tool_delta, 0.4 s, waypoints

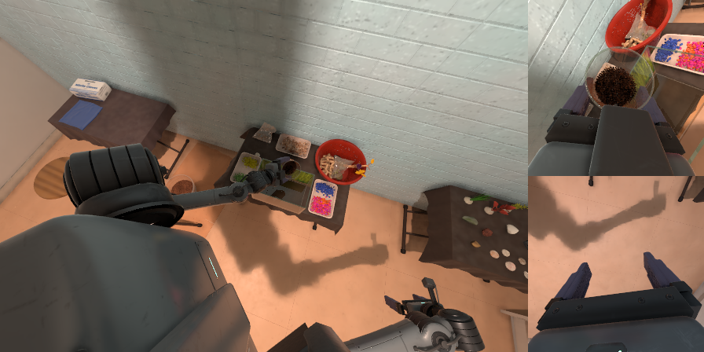R 513 774 -192, 5 100 5, 100 -5 5, 94. L 106 748 331, 65 54 53, 13 62 -78, 80. Base. Camera 997, 0 93 36, 100 0 0

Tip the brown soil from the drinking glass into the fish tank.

R500500500 L502498500512508553491 B500500500
